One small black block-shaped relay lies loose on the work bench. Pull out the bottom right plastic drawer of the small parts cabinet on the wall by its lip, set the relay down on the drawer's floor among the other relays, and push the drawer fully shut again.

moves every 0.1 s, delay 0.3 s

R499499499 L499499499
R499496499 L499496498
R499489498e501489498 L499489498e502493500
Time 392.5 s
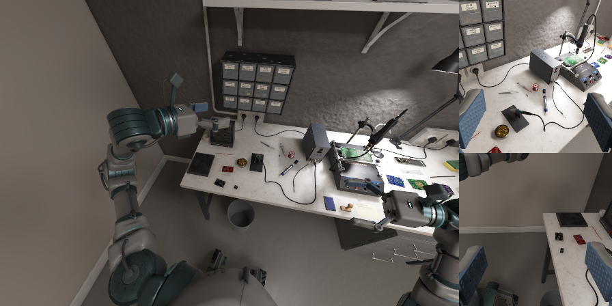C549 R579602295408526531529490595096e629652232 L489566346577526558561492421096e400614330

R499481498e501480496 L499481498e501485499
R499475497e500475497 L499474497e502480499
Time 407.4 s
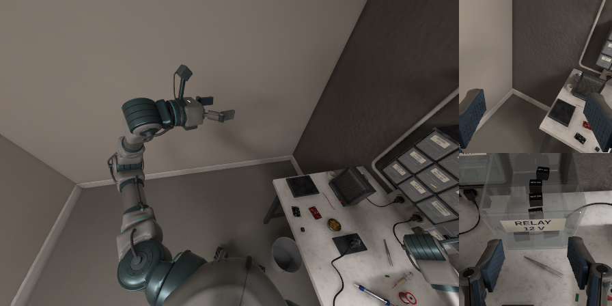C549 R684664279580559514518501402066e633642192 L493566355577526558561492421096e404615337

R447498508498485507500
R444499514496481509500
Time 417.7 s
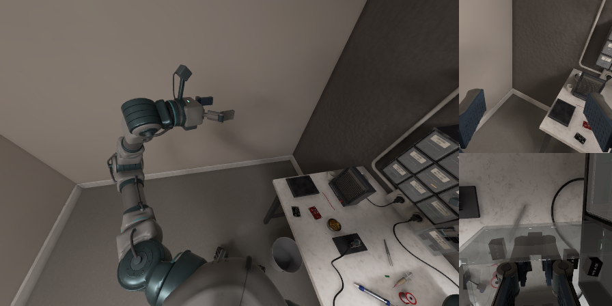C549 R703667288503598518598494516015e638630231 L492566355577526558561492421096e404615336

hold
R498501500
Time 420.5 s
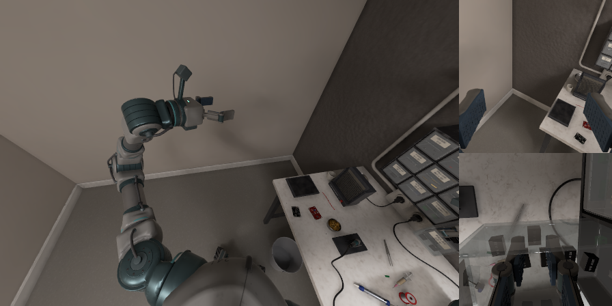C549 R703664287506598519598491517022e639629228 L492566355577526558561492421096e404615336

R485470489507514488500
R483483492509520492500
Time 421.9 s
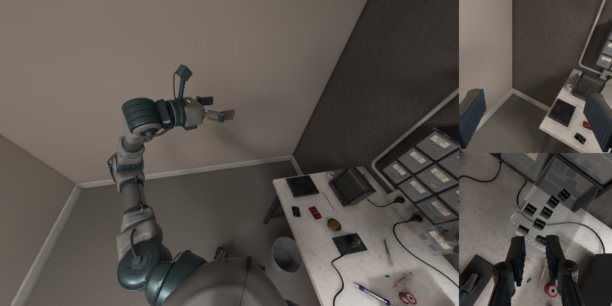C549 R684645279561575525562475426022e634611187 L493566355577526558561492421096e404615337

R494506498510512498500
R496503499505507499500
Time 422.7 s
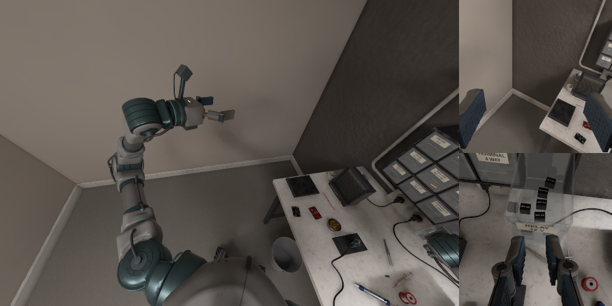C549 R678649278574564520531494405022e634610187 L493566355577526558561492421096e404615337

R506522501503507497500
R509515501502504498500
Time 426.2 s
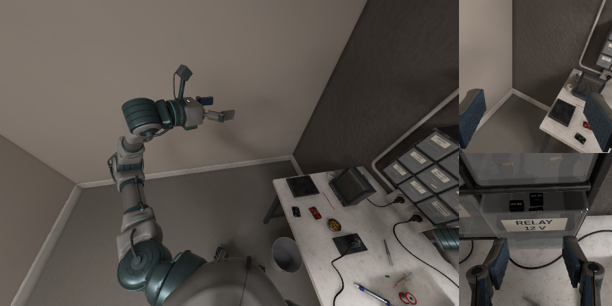C549 R710664283579560514518500402056e638628201 L493566355577526558561492421096e404615336

R502498498
hold
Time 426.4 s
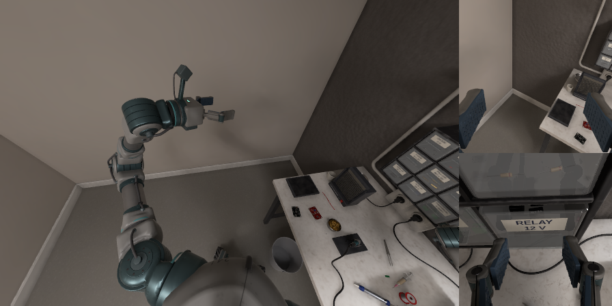C549 R714664284579559514518500402056e638629202 L493566355577526558561492421096e404615336

hold
R500499499500500500500
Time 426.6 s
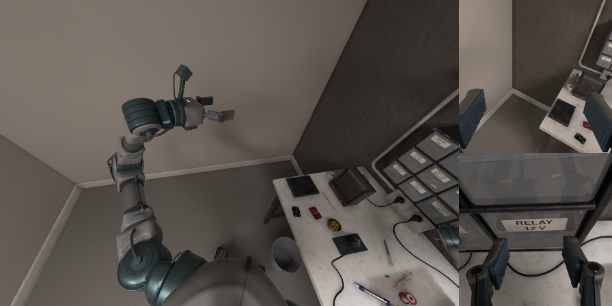C549 R715664284579559514518500402056e638629203 L493566355577526558561492421096e404615336

hold
hold
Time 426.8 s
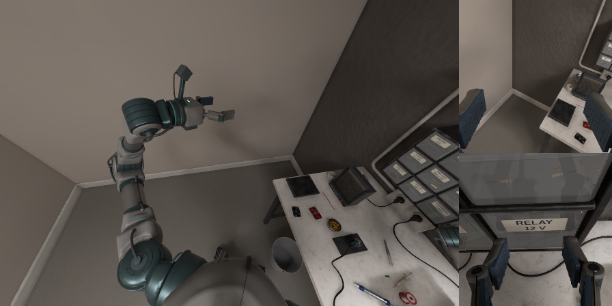C549 R715664284579559514517500402056e639629203 L493566355577526558561492421096e405615336

hold
R499498499
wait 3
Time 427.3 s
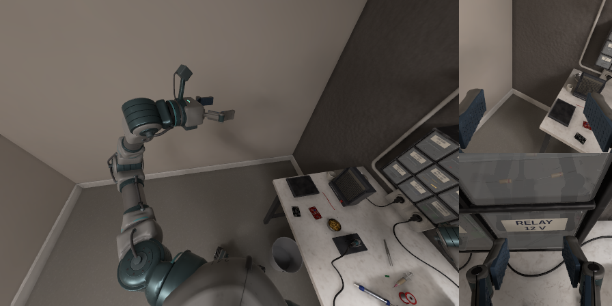C549 R715664284579559514517500402056e639629204 L493566355577526558561492421096e405615337

R499498499500500500528
hold
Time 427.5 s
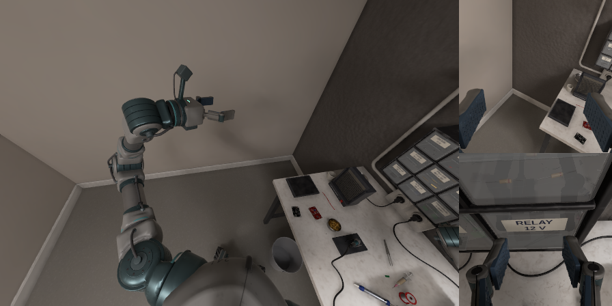C549 R715664284579559514517500402056e638629203 L493566355577526558561492421096e404615337

hold
hold
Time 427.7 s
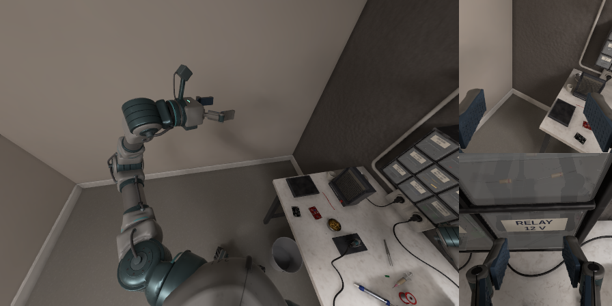C549 R715664284579559514517500402056e638629203 L493566355577526558561492421096e404615337

hold
R492496498
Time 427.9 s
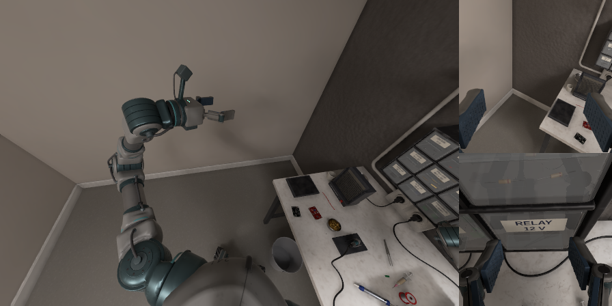C549 R715665284579560514517500402076e638629203 L493566355577526558561492421096e404615337

R483493496500501499500
R474484493
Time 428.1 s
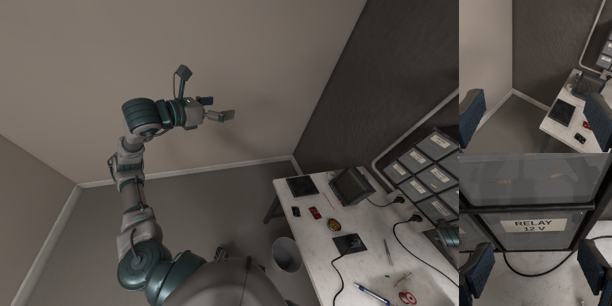C549 R715665284579560514517500402084e638629203 L493566355577526558561492421096e404615337

R468473492500500498500
R467464493501500498500
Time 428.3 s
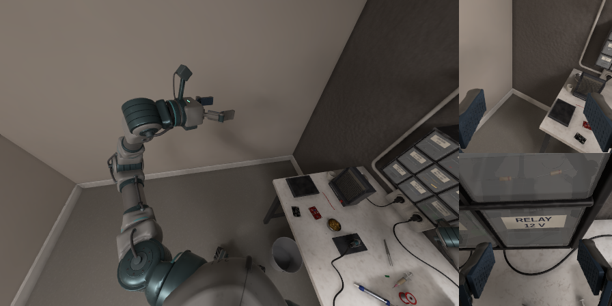C549 R713664283579559514517500401084e638629203 L493566355577526558561492421096e404615336

R469459494501500498500
R475462495500500498500
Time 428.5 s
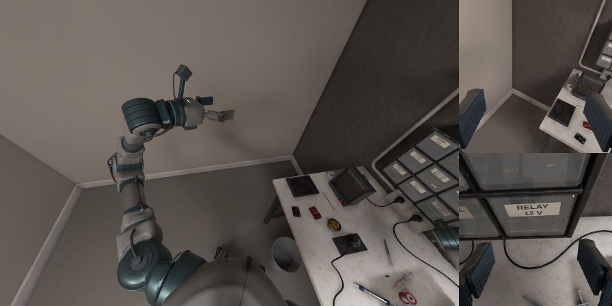C549 R708662283580559513517500401084e637626200 L492566355577526558561492421096e404615336

R482470496500500498500
R489481497
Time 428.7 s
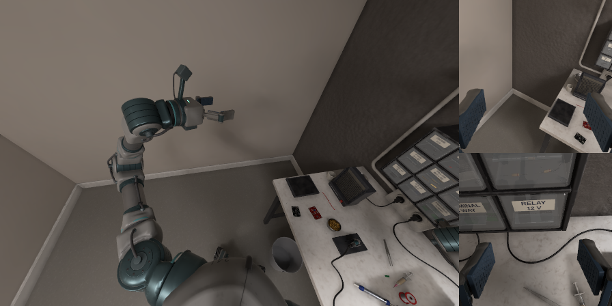C549 R700653281581557514517500401084e637622196 L492566355577526558561492421096e404615337

R495491498
hold
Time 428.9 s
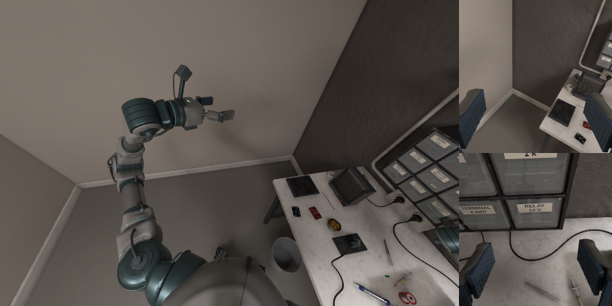C549 R695645280582555514517500401084e637619194 L493566355577526558561492421096e404615337

hold
hold
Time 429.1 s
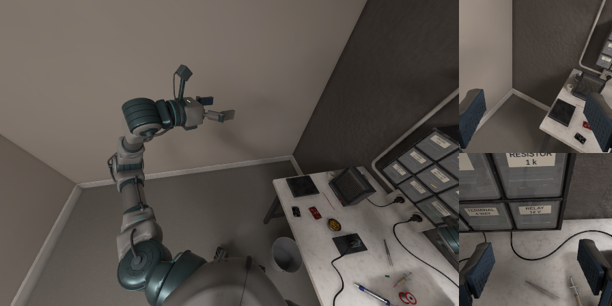C549 R694642280582555514517500401084e636618193 L493566355577526558561492421096e404615337

hold
hold
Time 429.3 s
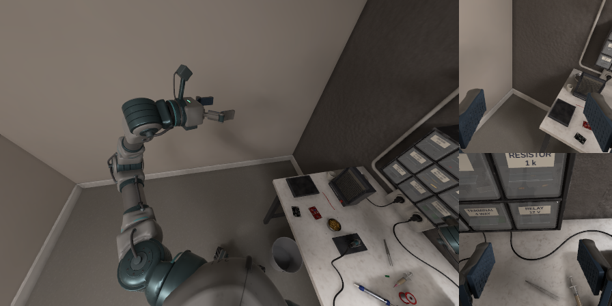C549 R694642280582555514517500401084e636618193 L493566355577526558561492421096e404615337

hold
hold
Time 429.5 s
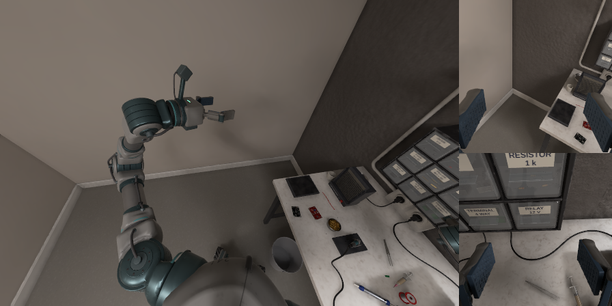C549 R694642280582555514517500401084e636618193 L493566355577526558561492421096e404615337

hold
hold
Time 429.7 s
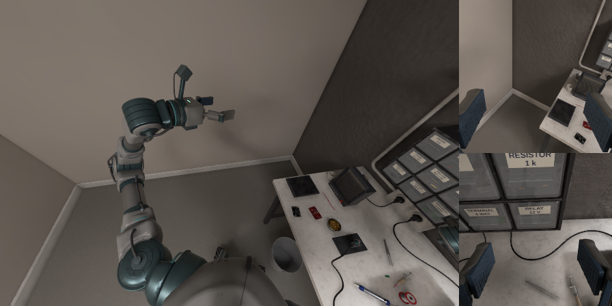C549 R694642280582555514517500401084e636618193 L493566355577526558561492421096e404615337

hold
hold
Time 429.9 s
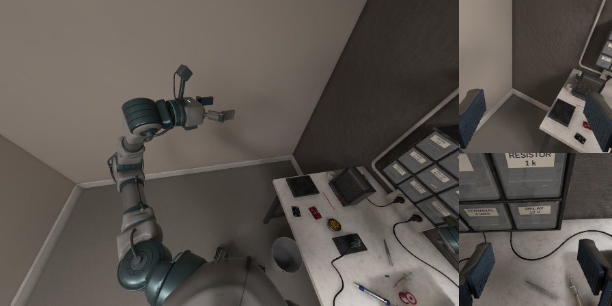C549 R694642280582555514517500401084e636618193 L493566355577526558561492421096e404615337

done
